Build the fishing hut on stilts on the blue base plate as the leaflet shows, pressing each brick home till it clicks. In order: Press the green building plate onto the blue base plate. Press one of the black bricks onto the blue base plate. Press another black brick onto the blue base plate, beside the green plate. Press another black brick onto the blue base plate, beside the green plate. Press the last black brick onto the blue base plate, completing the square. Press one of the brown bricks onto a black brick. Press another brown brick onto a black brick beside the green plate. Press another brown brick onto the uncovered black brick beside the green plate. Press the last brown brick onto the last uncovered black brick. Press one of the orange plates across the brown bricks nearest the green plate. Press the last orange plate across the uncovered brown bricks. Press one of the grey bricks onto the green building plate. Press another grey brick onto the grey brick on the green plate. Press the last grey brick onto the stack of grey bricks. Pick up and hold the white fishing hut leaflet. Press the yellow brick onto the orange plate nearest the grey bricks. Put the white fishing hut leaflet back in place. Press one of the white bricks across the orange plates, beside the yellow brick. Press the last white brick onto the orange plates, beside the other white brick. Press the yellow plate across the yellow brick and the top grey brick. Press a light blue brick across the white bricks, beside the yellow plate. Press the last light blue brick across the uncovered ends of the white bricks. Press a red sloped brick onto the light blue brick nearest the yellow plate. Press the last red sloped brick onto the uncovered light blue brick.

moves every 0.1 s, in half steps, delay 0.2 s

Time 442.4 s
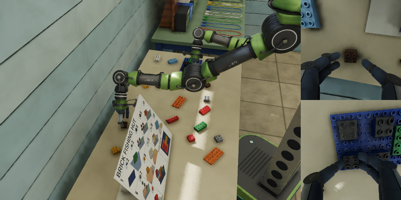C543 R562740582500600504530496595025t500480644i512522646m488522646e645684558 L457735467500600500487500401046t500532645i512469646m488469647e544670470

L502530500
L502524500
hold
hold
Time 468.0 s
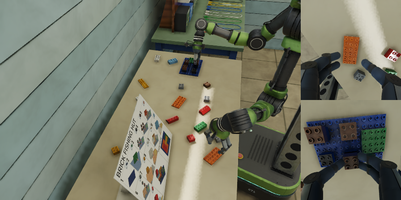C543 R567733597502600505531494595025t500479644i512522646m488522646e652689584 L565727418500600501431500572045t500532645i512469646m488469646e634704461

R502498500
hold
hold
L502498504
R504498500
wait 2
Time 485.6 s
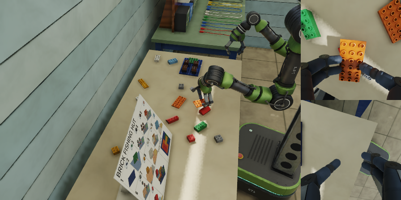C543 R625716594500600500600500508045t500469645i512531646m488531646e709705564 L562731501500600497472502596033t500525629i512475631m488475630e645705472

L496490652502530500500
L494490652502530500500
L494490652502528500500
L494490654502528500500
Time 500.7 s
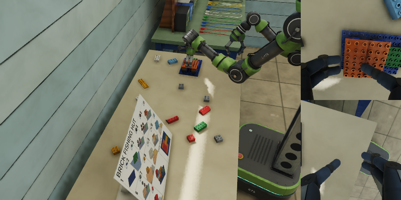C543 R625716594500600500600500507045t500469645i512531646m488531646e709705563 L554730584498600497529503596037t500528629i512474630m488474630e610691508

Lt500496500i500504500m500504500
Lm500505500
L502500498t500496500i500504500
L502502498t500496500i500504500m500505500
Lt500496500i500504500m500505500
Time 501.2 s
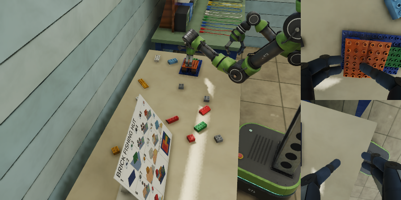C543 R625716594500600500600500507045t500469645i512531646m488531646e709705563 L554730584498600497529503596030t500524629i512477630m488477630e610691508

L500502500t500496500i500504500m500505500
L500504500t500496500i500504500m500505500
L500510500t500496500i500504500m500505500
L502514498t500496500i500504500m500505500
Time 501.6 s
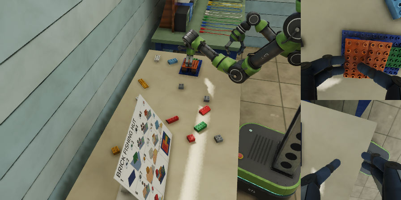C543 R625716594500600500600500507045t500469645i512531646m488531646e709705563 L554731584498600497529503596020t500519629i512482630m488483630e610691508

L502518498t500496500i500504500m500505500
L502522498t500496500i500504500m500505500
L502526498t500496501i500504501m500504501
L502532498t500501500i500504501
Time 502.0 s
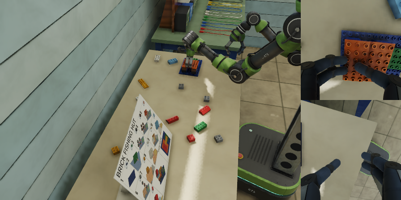C543 R625716594500600500600500507045t500469645i512531646m488531646e709705563 L554733584498600497529503596011t500515629i512486629m488488629e610691508

L502532498498500498500i500504501m500503501
L502526496m500503502
L502514498
L502500498t500501501i500502503m500502503
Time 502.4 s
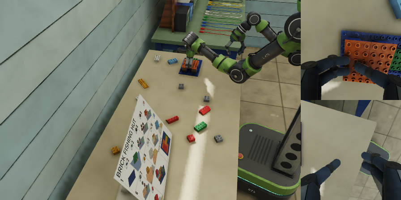C543 R625716593500600500600500507045t500469645i512531646m488531646e709705563 L554734584498600498529503596007t500516628i512490628m488493628e610691508

L502486500i500502503m500502503
L504476500i500503502
L504476500i500504501
Lt500497499i500501499m500501499
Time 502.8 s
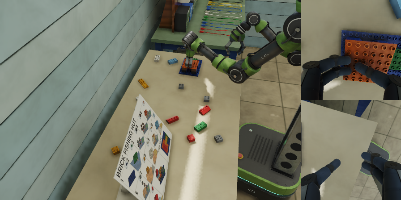C543 R625716594500600500600500507045t500469645i512531646m488531646e709705564 L554732584499600497529503596006t500517629i512492631m488495630e610691508

Lt500497500i500502500m500501500
Lt500495500
Lt500496500
L500496498t500501500i500492500m500491500
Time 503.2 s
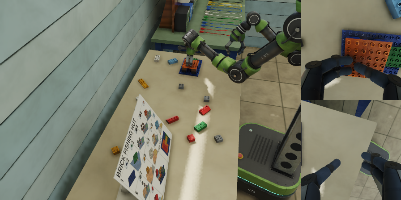C543 R625716594500600500600500507045t500469645i512531646m488531646e709705563 L555730584498600497529503596001t500513629i512495631m488496630e610691508

L500486498t500511501i500485500m500485500
L500474498t500516500i500481500m500481500
L502460498t500513500i500484500m500484500
L502452498m500489500
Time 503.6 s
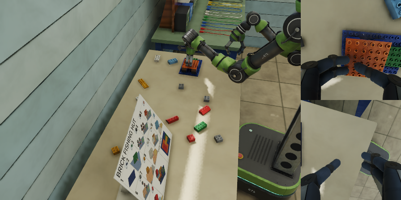C543 R625716594500600500600500507045t500469645i512531646m488531646e709705563 L554729584498600497529503596021t500521630i512483631m488484630e609691509

L502456498
L502468500
hold
L500492500
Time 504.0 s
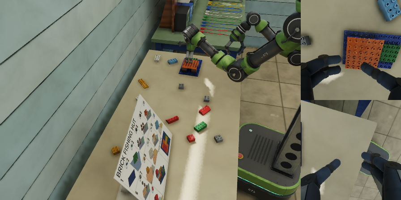C543 R625716594500600500600500507045t500469645i512531646m488531646e709705563 L555721584498600497529503596038t500528630i512473631m488473631e608690510

hold
L500498498
hold
hold
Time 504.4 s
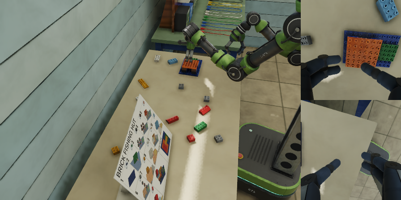C543 R625716594500600500600500507045t500469645i512531646m488531646e709705563 L554720584498600497529503596038t500528630i512473631m488473631e608689510

Lt500506506i500494506m500495506
Lt500521514i500480514m500480514
Lt500537516i500464516m500464516
Lt500536510i500461509m500461509
Li500474502
Lt500510500i500488499m500488499
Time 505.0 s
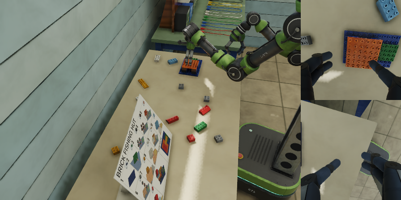C543 R625716594500600500600500507045t500469645i512531646m488531646e709705563 L554720584498600497529503596107t500562647i512438648m488438648e608690510

Lt500506499
hold
L502498496500502500500t500497499i500504500m500505500
L504500482502506502500t500489500i500512500m500512500
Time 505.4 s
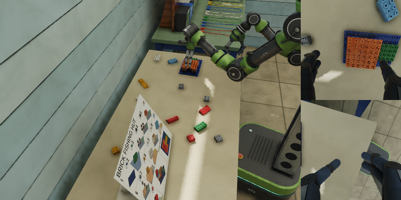C543 R625716594500600500600500507045t500469645i512531646m488531646e709705563 L554720584498600497529503596126t500574646i512426647m488426646e608690510

L507500464502514506500t500489500i500512500m500512500
L513502432504524510500t500489500i500511500m500511500
L517504406504534516500t500490500i500511500m500511500
L520506382506542522500t500490500i500511500m500511500
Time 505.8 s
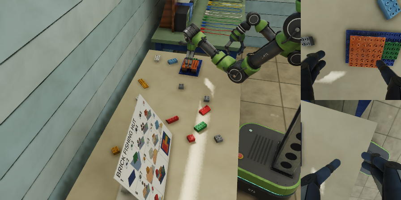C543 R625716594500600500600500507045t500469645i512531646m488531646e710705563 L555721579495600498536503593106t500562646i512439647m488439647e610692506

L524508370506546530500t500490500i500511500m500511500
L526510364507548538500t500490500i500511500m500511500
L526510362503548546500t500490500i500511500m500511500
L526510362497550552500t500490500i500511500m500512500
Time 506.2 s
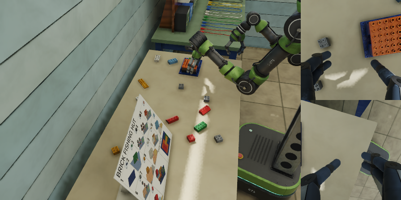C543 R625716594500600500600500507045t500469645i512531646m488531646e709705563 L559722557478597507559508580080t500550646i512452647m488453647e622701490

L528510364489554558500t500489500i500511500m500512500
L528510368481556558500t500489500i500510500m500505500
L526510374471558558500t500495500i500505500m500505500
L522510382461560553500t500495500i500504500m500504500
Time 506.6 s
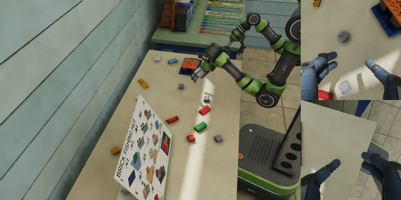C543 R625716594500600500600500507045t500469645i512531646m488531646e709705563 L563724533450586515575534557055t500537646i512465647m488465647e644705473

L518508392455560549500t500496499i500503499m500505499
L515508400449562541500t500497500i500502500m500502500
L513508404442562535500t500499500
L509506410438560527500
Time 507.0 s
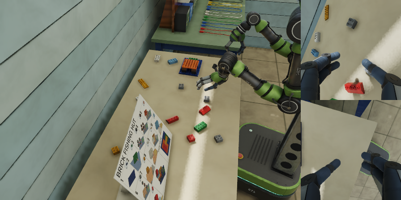C543 R625716594500600500600500507045t500469645i512531646m488531646e709705564 L566725513432571518574566516046t500532646i512469647m488469646e663703464

L505506414436560521500
L501504420434560513500
L497504422432558507500
L493504424430556499500
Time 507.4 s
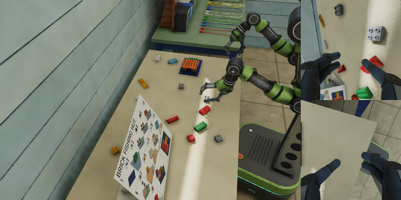C543 R625716594500600500600500507045t500469645i512531646m488531646e709705564 L567726498430569519560571463046t500532646i512469647m488469647e671701461

L489504424428556493500
L485504424428554483500
L483502420430550475500
L483502412435544465500
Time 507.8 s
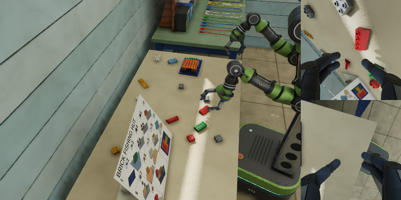C543 R625716594500600500600500507045t500469645i512531646m488531646e709705564 L566727484438577511540544420046t500532646i512469647m488469647e670701463

L487502400441538457500
L498506388455528451500
L512508380469516446500
L528514384487502448500
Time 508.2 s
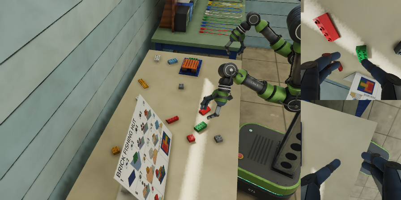C543 R625716594500600500600500507045t500469645i512531646m488531646e709705563 L564728467460592495523505403046t500532646i512469647m488469647e662704469

L538520393501492452500
L543524413509488460500
L539526431514486470500
L531522454514488478500
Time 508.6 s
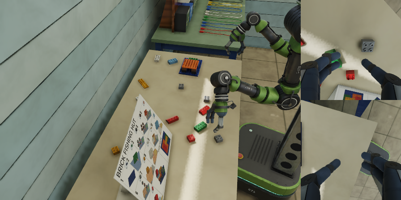C543 R625716594500600500600500507045t500469645i512531646m488531646e709705563 L571731448489599493524496403046t500532646i512469647m488469647e654705473

L522516470510490486500
L514510484
L506504492502498496500
hold
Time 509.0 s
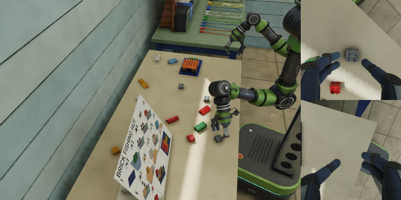C543 R625716594500600500600500507045t500469645i512531646m488531646e709705563 L575735442500600500529500404046t500532646i512469647m488469647e651705474

L500498500500500500500
hold
L502502500
L502514500
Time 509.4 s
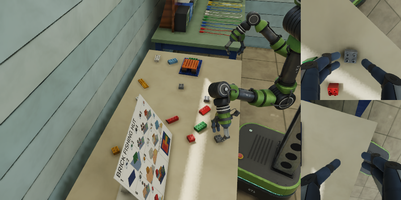C543 R625716594500600500600500507045t500469645i512531646m488531646e709705564 L575735441500600500530500404046t500532646i512469647m488469647e651705474

L500526500
L500528500500502500500
L500524500
L502514500
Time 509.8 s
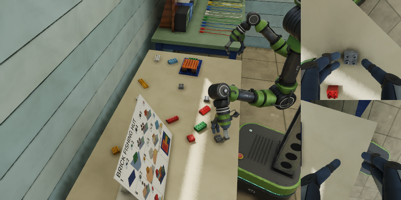C543 R625716594500600500600500507045t500469645i512531646m488531646e709705564 L575739441500600500529500404046t500532646i512469647m488469647e652705474

hold
hold
hold
Lt500491500i500509500m500509500
Lt500497499i500503499m500502499
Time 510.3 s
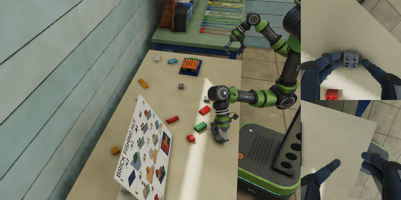C543 R625716594500600500600500507045t500469645i512531646m488531646e709705564 L575741442500600500529500404046t500532646i512469647m488469647e652705474

Lt500489497i500509498m500508498
Lt500494500i500506500m500505500
Lt500496501i500504501m500504501
Lt500501500i500500501m500499500
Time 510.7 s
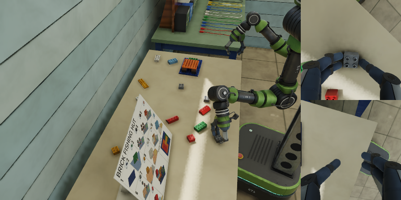C543 R625716594500600500600500507045t500469645i512531646m488531646e709705564 L575741442500600500529500404029t500523644i512477646m488476646e652705474

Lt500491497i500507498m500506498
Lt500483493i500513495m500513496
L502492500498502502500t500479491i500517493m500516494
L502474502496506504500
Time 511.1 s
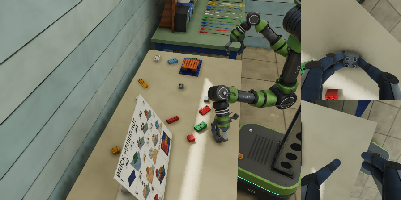C543 R625716594500600500600500507045t500469645i512531646m488531646e709705564 L575740442500600500529500404027t500521644i512478647m488477646e652705474

L498456520494522504500t500479491i500519493m500518494
L489442550492544502500t500480492
L487446586492564498500
L494464616494574494500
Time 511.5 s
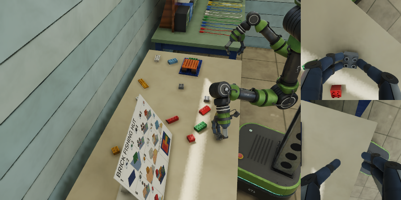C543 R625716594500600500600500507045t500469645i512531646m488531646e709705564 L575734445498600497517497401026t500520644i512478646m488477646e654705474

L514486634498574494500
L536502638504568496500
L554506635510560498500
L564508633514554498500
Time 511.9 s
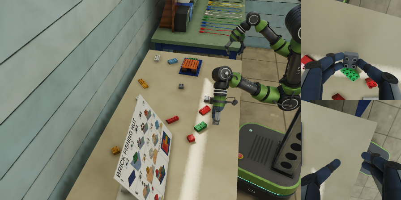C543 R625716594500600500600500507045t500469645i512531646m488531646e709705564 L575730467499600494473494404026t500520644i512478646m488477646e660704469

L566504633518552500500
L564502633520550500500
L556500635522550500500
L546500637520548500500
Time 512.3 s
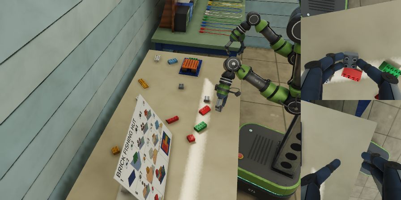C543 R625716594500600500600500507045t500469645i512531646m488531646e709705564 L586731491499600502443501418026t500520644i512478646m488477646e665702459

L534500642518548500500
L524498646514544498500
L510496648508542498500
L496496648504538500500
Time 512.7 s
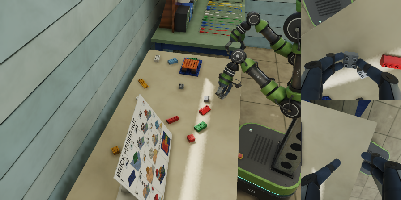C543 R625716594500600500600500507045t500469645i512531646m488531646e709705564 L593731516501599512422508438026t500520644i512478646m488477646e657703457

L482498648500536500500
L472496646496534500500
L464494645492534500500
L458490643490534502500
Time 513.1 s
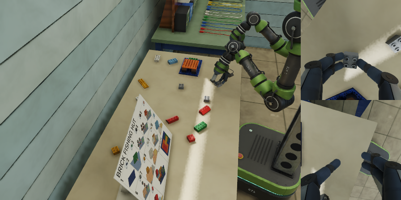C543 R625716594500600500600500507045t500469645i512531646m488531646e709705564 L590731542504599511410508458026t500520644i512478646m488477646e644705474

L454484641490534502500
L454478639492536502500
L452474637494538502500
L452470637496538502500
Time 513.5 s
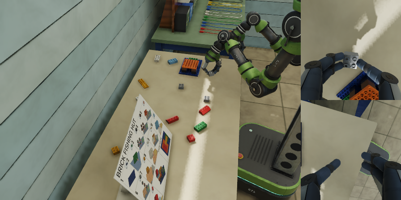C543 R625716594500600500600500507045t500469645i512531646m488531646e709705563 L582728568505600502403505478026t500520644i512478646m488477646e633701497

L450472637496540502500
L450476637498540504500
L452494629500540504500
L456518617504538502500
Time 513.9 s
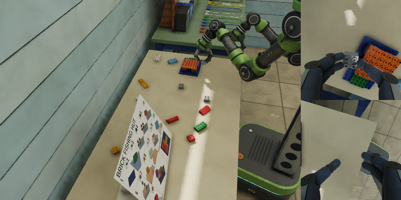C543 R625716594500600500600500507045t500469645i512531646m488531646e709705563 L573724592504600497400504502026t500520644i512478646m488477646e624691518

L461540595504534498500
L467554570504528498500
L475552546504520498500
L482542526506512498500
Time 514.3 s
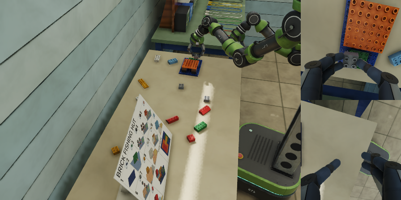C543 R625716594500600500600500507045t500469645i512531646m488531646e710705563 L566729611504600497403505523026t500520644i512478646m488477646e618680531

L488526512506506498500
L494514504
hold
hold
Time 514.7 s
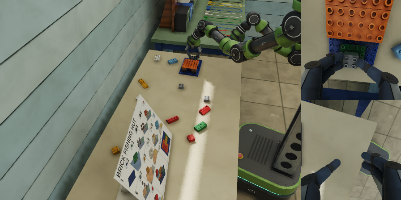C543 R625716594500600500600500507045t500469645i512531646m488531646e710705563 L564735615505600498405505529026t500520644i512478646m488477646e616678533

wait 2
L500500498500498502500
L500504498498496504500
L498506500
L498506500
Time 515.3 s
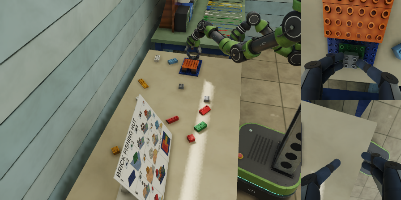C543 R625716594500600500600500507045t500469645i512531646m488531646e710705563 L564736615504600499404505529026t500520644i512478646m488477646e616678533

hold
L500502494
hold
L502502494
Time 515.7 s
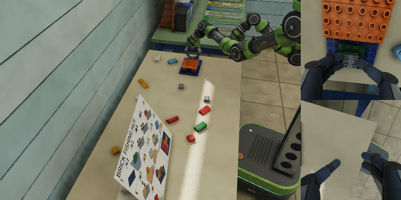C543 R625716594500600500600500507045t500469645i512531646m488531646e710705563 L563737615503600498404504527026t500520644i512478646m488477646e616677533

L504502496
L506502498
L504502500
hold
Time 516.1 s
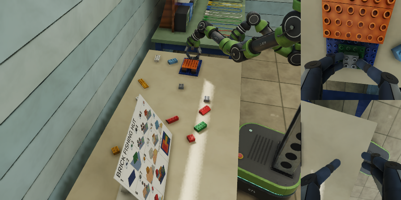C543 R625716594500600500600500507045t500469645i512531646m488531646e709705563 L563737615503600498404504527026t500520644i512478646m488478646e616677533

hold
L500506498
L500512498
L500518496t500481493i500520493
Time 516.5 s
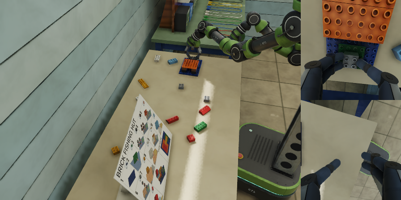C543 R625716594500600500600500507045t500469645i512531646m488531646e709705563 L564737615503600498404504527026t500520644i512478646m488477646e616677533

L500522496
L500522496
hold
Lt500480492i500518494m500517495
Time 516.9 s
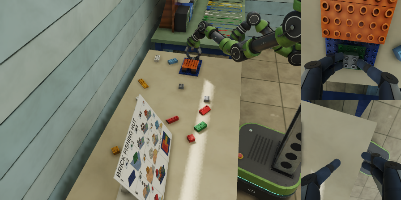C543 R625716594500600500600500507045t500469645i512531646m488531646e709705563 L563738615503600498404503528025t500520644i512478646m488477646e616677534

hold
hold
L502510496t500490497i500510498m500509498
L502502496t500501500i500501500m500501500
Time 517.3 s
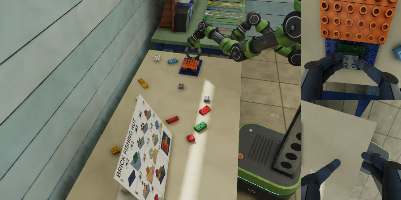C543 R625716594500600500600500507045t500469645i512531646m488531646e709705563 L563738615503600499404503528025t500520643i512477646m488477646e616677534

L502498496t500502500i500499500m500499500
L502496496t500503500i500498500m500498500
L502482496t500503500i500497500m500497500
L500464494t500507501i500494500m500494500
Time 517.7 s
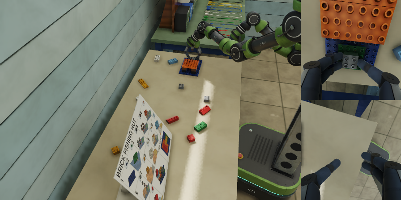C543 R625716594500600500600500507045t500469645i512531646m488531646e709705564 L563738615503600498404504527030t500522644i512475646m488475646e616677533

L492442472502498500500t500507501m500495500
L481432444t500506501
L469444406500496500500t500504501
L458466381500496502500m500499501
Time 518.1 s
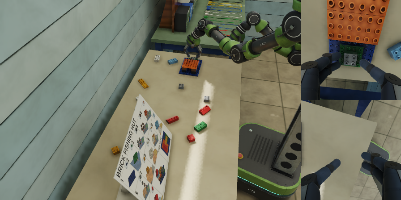C543 R625716594500600500600500507045t500469645i512531646m488531646e709705563 L562729611503600499404503527043t500529644i512470646m488470646e616680530

L452486363500494502500
L450494359500494502500
L450498359500494502500
L450498359500494502500
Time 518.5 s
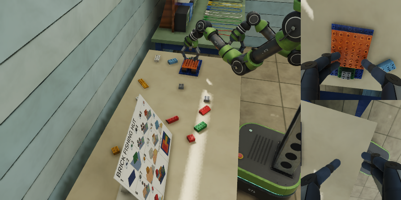C543 R625716594500600500600500507045t500469645i512531646m488531646e709705563 L554725589502600500403502524045t500532645i512469646m488469647e616690515

L452500359500492502500
L452502361498492502500
L454508369498494502500
L458516383500496502500
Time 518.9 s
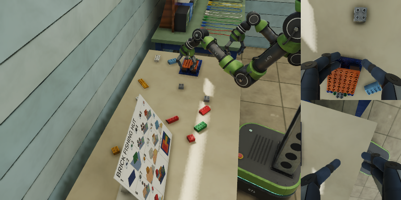C543 R625716594500600500600500507045t500469645i512531646m488531646e709705563 L545725564501600500402501519045t500532645i512469646m488469647e618697501

L469532410500496502500
L479544440
L492544470
L498536488
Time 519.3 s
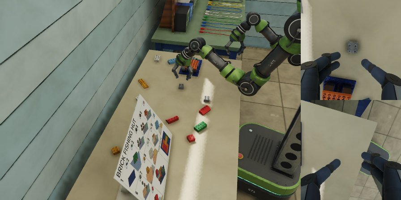C543 R625716594500600500600500507045t500469645i512531646m488531646e709705563 L539730546500600500401500517045t500532645i512469646m488469647e620700492

L502522498
hold
hold
hold
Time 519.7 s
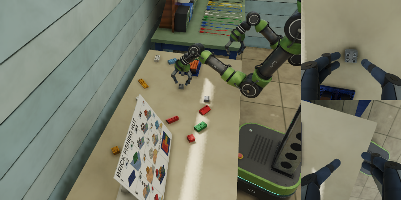C543 R625716594500600500600500507045t500469645i512531646m488531646e709705563 L538735545500600500401500517045t500532645i512469646m488469647e622701491

L500512498500498500500
L500524498
L500530498500498500500
L500524500
L502514500
